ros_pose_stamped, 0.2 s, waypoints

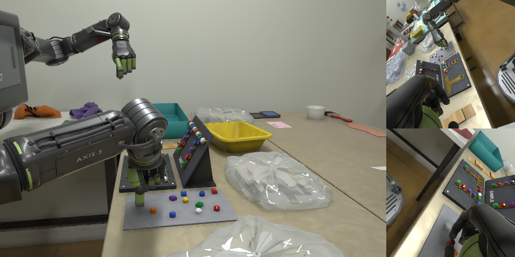R 405 -211 786, 1 0 -100, 1 100 0, 2, tips 17 33 106, 18 58 108, 7 44 70, -10 41 62, -22 39 56. L 342 337 998, 0 1 -100, -17 99 1, 17, tips 17 -25 106, 17 -70 108, 6 -44 74, -10 -40 66, -21 -39 59. Base. Camera 420 -847 1098, 15 96 -23, 99 -15 0
right_pose: {position: {x: 0.4050, y: -0.2110, z: 0.7862}, orientation: {x: 0.005, y: 1.000, z: 0.000, w: 0.003}}
right_gripper: {position: 0.0025}
right_thumb: {thumb_x: 0.0173, thumb_y: 0.0333, thumb_z: 0.1062}
right_index: {index_x: 0.0183, index_y: 0.0579, index_z: 0.1083}
right_middle: {middle_x: 0.0065, middle_y: 0.0437, middle_z: 0.0703}
right_ring: {ring_x: -0.0103, ring_y: 0.0412, ring_z: 0.0620}
right_little: {little_x: -0.0217, little_y: 0.0394, little_z: 0.0561}
left_pose: {position: {x: 0.3419, y: 0.3371, z: 0.9979}, orientation: {x: 0.083, y: -0.997, z: -0.003, w: 0.001}}
left_gripper: {position: 0.0171}
left_thumb: {thumb_x: 0.0170, thumb_y: -0.0246, thumb_z: 0.1064}
left_index: {index_x: 0.0171, index_y: -0.0699, index_z: 0.1079}
left_middle: {middle_x: 0.0064, middle_y: -0.0435, middle_z: 0.0738}
left_ring: {ring_x: -0.0099, ring_y: -0.0401, ring_z: 0.0659}
left_little: {little_x: -0.0212, little_y: -0.0389, little_z: 0.0593}
base: {forward: 0.0000, left: 0.0000, turn_left: 0.000}

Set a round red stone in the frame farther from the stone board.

right_pose: {position: {x: 0.4039, y: -0.1615, z: 0.7954}, orientation: {x: 0.005, y: 1.000, z: 0.000, w: 0.003}}
right_gripper: {position: 0.0000}
right_thumb: {thumb_x: 0.0173, thumb_y: 0.0353, thumb_z: 0.1053}
right_index: {index_x: 0.0184, index_y: 0.0547, index_z: 0.1068}
right_middle: {middle_x: 0.0064, middle_y: 0.0436, middle_z: 0.0710}
right_ring: {ring_x: -0.0105, ring_y: 0.0414, ring_z: 0.0620}
right_little: {little_x: -0.0214, little_y: 0.0393, little_z: 0.0559}
left_pose: {position: {x: 0.3420, y: 0.3373, z: 0.9978}, orientation: {x: 0.083, y: -0.997, z: -0.002, w: 0.001}}
left_gripper: {position: 0.0174}
left_index: {index_x: 0.0171, index_y: -0.0701, index_z: 0.1079}
left_middle: {middle_x: 0.0064, middle_y: -0.0433, middle_z: 0.0737}
left_ring: {ring_x: -0.0099, ring_y: -0.0401, ring_z: 0.0661}
left_little: {little_x: -0.0211, little_y: -0.0394, little_z: 0.0586}
base: {forward: 0.0001, left: 0.0000, turn_left: 0.000}
